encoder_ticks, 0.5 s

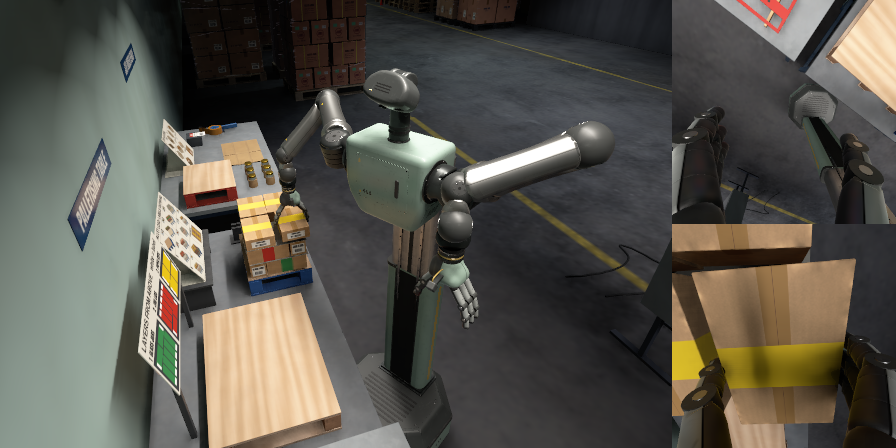R joints 72 136 -121 116 -45 -6 -86, 24 -586 321, 0 0 -100, -87 49 0, 124, tips 0 -76 145, 23 66 147, 0 66 147, -23 65 146. L joints 3 127 10 140 -66 32 -121, 331 353 610, 0 0 -100, 0 -100 0, 126, tips 0 76 145, 23 -74 147, 0 -74 147, -23 -74 147. Torso joints 920. Base. Camera 1063 703 1364, -60 -58 -55, -68 73 -3
2866,3593,674,3373,1534,1981,1072,124,0,-76,145,23,66,147,0,66,147,-23,65,146,2081,3495,2157,3644,1298,2410,677,126,0,76,145,23,-74,147,0,-74,147,-23,-74,147,920,0,0,2048

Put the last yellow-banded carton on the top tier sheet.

2888,3564,628,3324,1565,1993,1053,109,0,-63,149,23,56,149,0,57,148,-23,56,149,2080,3496,2159,3644,1299,2411,678,126,0,76,145,23,-74,147,0,-74,147,-23,-74,147,920,0,0,2048
